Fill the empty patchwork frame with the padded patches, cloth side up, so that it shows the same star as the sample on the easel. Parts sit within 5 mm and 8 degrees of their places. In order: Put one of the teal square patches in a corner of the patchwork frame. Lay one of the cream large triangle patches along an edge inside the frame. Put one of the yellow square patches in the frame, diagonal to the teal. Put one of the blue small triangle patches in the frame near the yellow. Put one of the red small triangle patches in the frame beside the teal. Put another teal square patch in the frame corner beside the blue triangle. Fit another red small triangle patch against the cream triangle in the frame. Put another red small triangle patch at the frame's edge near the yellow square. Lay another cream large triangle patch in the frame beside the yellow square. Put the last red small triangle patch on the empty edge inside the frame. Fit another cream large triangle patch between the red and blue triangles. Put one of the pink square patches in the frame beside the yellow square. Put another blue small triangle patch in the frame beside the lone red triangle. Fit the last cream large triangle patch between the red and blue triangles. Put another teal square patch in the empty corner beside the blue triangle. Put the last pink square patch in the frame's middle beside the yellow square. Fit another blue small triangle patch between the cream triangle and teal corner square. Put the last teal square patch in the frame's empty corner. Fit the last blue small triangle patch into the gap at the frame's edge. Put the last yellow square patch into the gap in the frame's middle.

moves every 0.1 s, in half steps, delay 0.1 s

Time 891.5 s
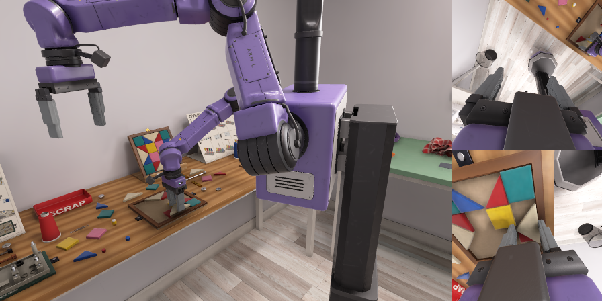C519 R446639484500600500570500428047e510543521 L421535392500600500544500590094e504478402

R500510500
hold
hold
hold
hold
R500500500500500500510
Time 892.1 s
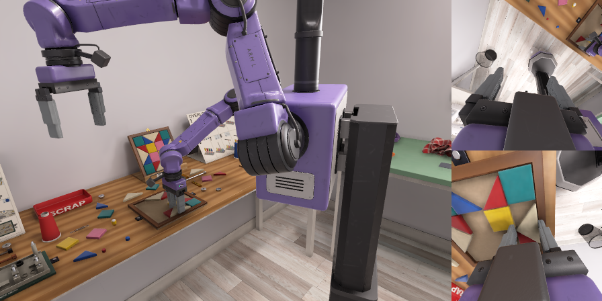C519 R446640484500600500570500429047e510545521 L421535392500600500544500590094e504478402

R500500500500500500505
hold
hold
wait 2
R500490500
R501478503
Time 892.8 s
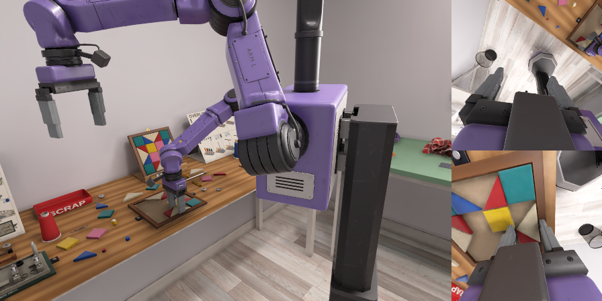C519 R446640484500600500570500429052e510545521 L421535392500600500544500590094e504478402

R507458517500502500500
R516442535500504500496
R531434566500510500500
R542432592500516500500
R552436613500522500500
